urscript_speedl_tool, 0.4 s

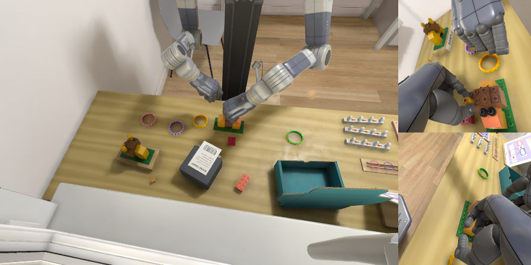R -1 660 544, 1 100 3, 96 0 -30, 5, tips 17 33 106, 18 61 108, 6 43 74, -10 40 66, -21 39 60. L 80 657 439, -3 100 3, 99 2 14, 4, tips 16 -34 125, 16 -60 126, 7 -45 63, -10 -43 56, -22 -42 51. Base. Camera 1521, -6 87 50, 100 7 0

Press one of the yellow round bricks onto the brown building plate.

speedl(in_tool([0.000, 0.000, 0.000, 0.00, 0.00, 0.00]), a=5) # right
rq_move(243) # right
set_thumb([0.000, 0.000, 0.000]) # right
set_index([0.000, 0.000, 0.000]) # right
set_middle([0.000, 0.000, 0.000]) # right
set_ring([0.000, 0.000, 0.000]) # right
set_little([0.000, 0.000, 0.000]) # right
speedl(in_tool([-0.001, 0.001, 0.001, 0.00, 0.00, 0.00]), a=5) # left
rq_move(225) # left
set_thumb([-0.001, 0.021, 0.002]) # left
set_index([-0.002, -0.021, 0.002]) # left
set_middle([0.000, 0.001, 0.006]) # left
set_ring([0.000, 0.003, 0.004]) # left
set_little([0.000, 0.003, 0.005]) # left
set_base([0.000, 0.000, 0.000])
